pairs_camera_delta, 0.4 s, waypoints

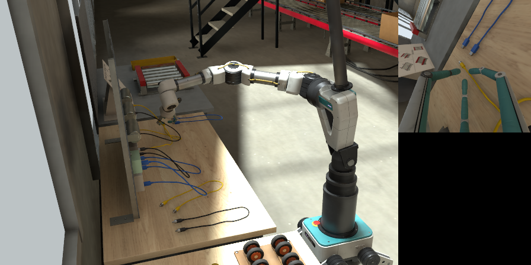R -185 -66 2335, -14 30 94, 22 94 -27, 25, tips 0 -19 200, 16 10 199, -16 10 199. Base. Camera 986, -7 -90 -43

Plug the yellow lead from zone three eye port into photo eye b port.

position x=-1 y=+2 z=+7 rotation rx=+0.0 ry=-0.3 rz=+0.1 grip=+1 thumb thumb_x=+0 thumb_y=+0 thumb_z=+0 index index_x=+0 index_y=+0 index_z=+0 middle middle_x=+0 middle_y=+0 middle_z=+0 | base forward=+0 left=+0 turn_left=+0.0
